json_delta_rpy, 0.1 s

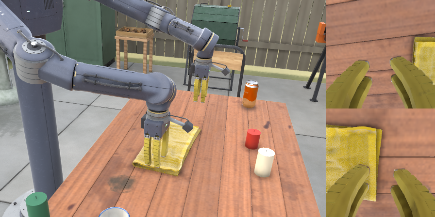R 737 -193 793, 0 0 -100, 15 -99 0, 37. L 722 214 849, 0 4 -100, 22 -97 -4, 31. Camera 1113 -926 1370, -40 81 -44, 89 46 4

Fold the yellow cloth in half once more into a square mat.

{"right": {"grip": 0.32}, "left": {"position": {"x": -1.9, "y": 11.9, "z": 6.8}, "rotation": {"roll": -0.3, "pitch": -0.2, "yaw": -3.3}, "grip": 0.65}}
